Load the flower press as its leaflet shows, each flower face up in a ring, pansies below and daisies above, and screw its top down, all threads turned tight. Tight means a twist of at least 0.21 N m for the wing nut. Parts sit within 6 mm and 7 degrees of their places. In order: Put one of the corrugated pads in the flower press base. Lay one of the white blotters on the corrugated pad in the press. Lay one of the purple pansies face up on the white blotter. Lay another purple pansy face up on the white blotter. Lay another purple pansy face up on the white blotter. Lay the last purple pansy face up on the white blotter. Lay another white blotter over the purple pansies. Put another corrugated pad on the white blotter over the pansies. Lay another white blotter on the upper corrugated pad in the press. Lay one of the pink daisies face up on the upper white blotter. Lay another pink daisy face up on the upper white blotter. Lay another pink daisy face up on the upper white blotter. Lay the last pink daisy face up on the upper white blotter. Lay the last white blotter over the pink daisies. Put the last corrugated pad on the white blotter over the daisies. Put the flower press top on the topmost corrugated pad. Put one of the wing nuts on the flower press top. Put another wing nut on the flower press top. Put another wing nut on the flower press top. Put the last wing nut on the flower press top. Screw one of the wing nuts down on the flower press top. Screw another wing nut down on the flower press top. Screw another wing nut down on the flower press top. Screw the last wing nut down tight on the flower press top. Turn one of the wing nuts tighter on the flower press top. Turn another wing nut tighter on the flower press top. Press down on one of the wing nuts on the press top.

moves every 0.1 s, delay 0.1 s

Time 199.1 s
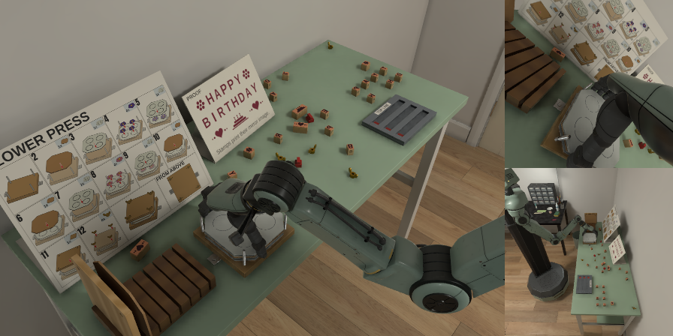C544 R488697401506599508427499569115t520471639i528637643m505637643r485635641e583682361

Rt499501500i500497501m500499500r500497501
Rt500501500i500500501m500501500r500499500
Rt500499500i500501500r500501500
Rt499499499i500500499m500501499r500501499
Rt499498499i500500499r500501499
Rt499498499i500501499m500501499r500501499
Rt500494497i500505496m500505496r500505496
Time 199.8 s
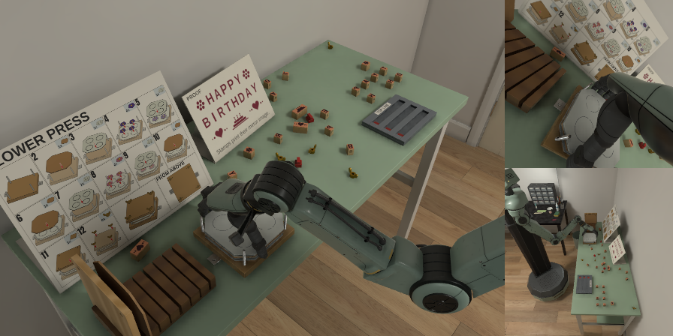C544 R488697401506599508427499569115t519469637i528639641m505638642r484637640e583682361

Rt500492491i500510491m500509492r500507494
Rt501495494m500509492r500512490
Rt500499497r500508493
Rt500501502m500503498r499506495
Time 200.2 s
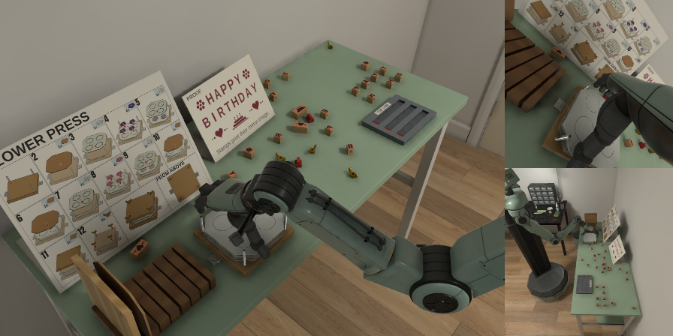C544 R488697401506599508427499569115t520462631i528648633m505648634r484648631e583682361

Rt500501502
R500493500
R500482500
R499479499497500503500
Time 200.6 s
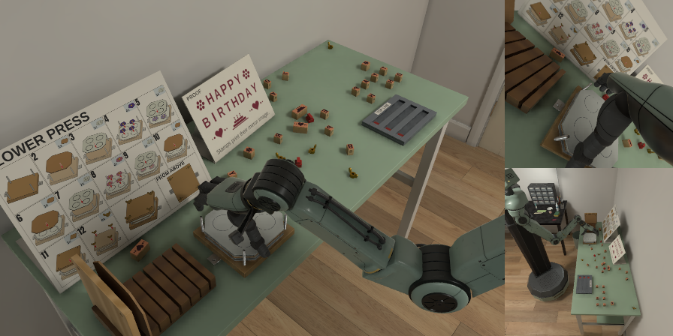C544 R488693401506599508427499568115t520463633i528649633m505649634r483650629e581681362

R498485498492500507500
R495491495489499510500
R492493492487499512500
R489494488486499513500
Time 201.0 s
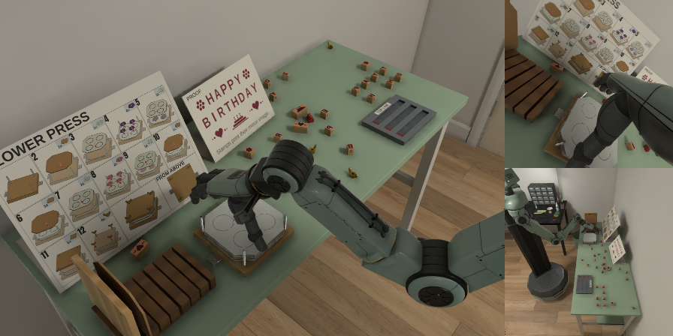C544 R486689399494600496427499568115t520463633i528649632m505649634r483650629e582681364

R486495487487499513500
R484496486487499513500
R484497485486499513500
R484497484486499513500
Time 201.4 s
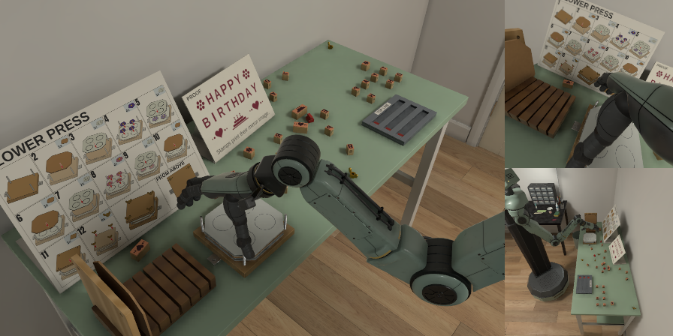C544 R477686391474593473426498567115t520463633i528649632m505649634r483650629e586683366

R483497484487499513500
R482497484487500513500
R482497483486500513500
R483498483486499513500
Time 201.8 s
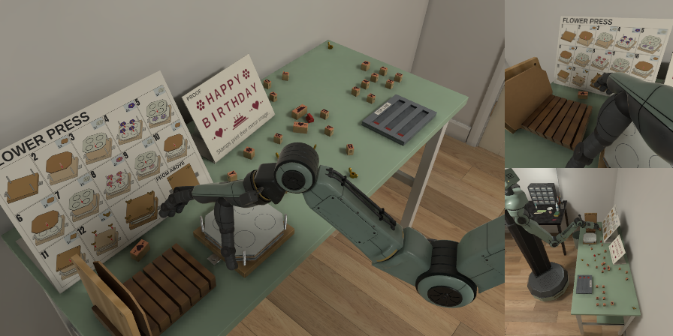C544 R470684384460581458425498567115t520463633i528649632m505649634r483650629e588684366

R483498483486499513500
R482498483486500513500
R482498483486500513500
R482499482486500512500
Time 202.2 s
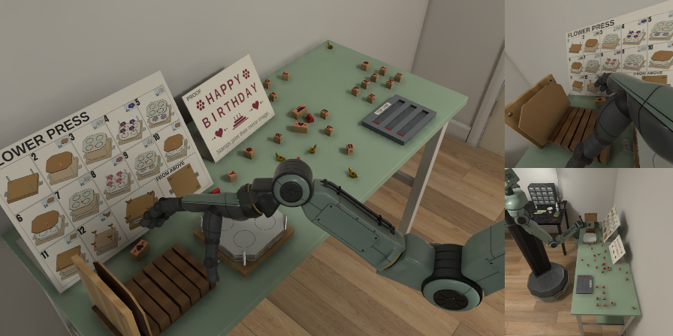C544 R461682374446559440425497566115t520463633i528649632m505649634r483650629e591686364

R482499482486500512500
R482498481486501513500
R482499480486501513500
R481499480486501512500
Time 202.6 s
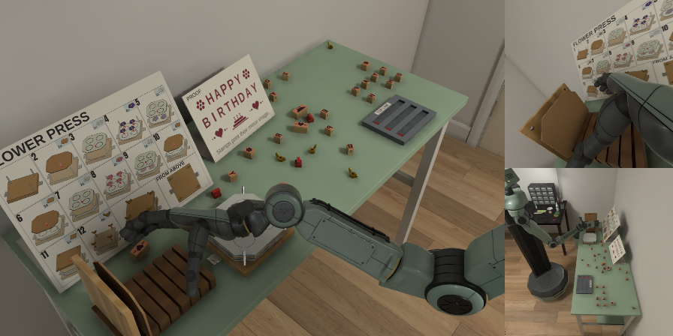C544 R453680367438538431425498566115t520463633i528649632m505649634r483650629e592686363

R481500480486502511500
R482501480488503509500
R482501480492502506500
R483501482496501503500
